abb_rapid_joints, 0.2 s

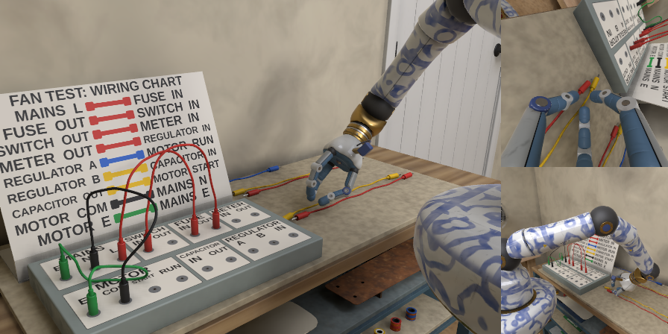R joints 37 69 17 77 30 63 -77, 546 -56 55, 1 74 -67, 87 32 36, 20, tips 0 -18 147, 16 9 146, -16 9 146. Torso joints 591. Base. Camera -110 663 461, 73 -60 -34, -63 -77 0
MoveAbsJ [37.1,69.0,16.8,77.2,29.5,62.8,-76.7], vmax, fine, tool0;
g_MoveTo 19.9;
Set_thumb [0.0,-18.0,146.8];
Set_index [15.6,8.9,146.5];
Set_middle [-15.5,8.9,146.4];
Set_torso [590.9];
Set_base [0.0,0.0,0.0];

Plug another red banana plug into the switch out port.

MoveAbsJ [36.0,70.0,17.7,78.2,29.9,61.0,-77.2], vmax, fine, tool0;
Set_thumb [0.0,-18.2,146.7];
Set_index [15.9,9.0,146.6];
Set_middle [-15.8,9.2,146.5];
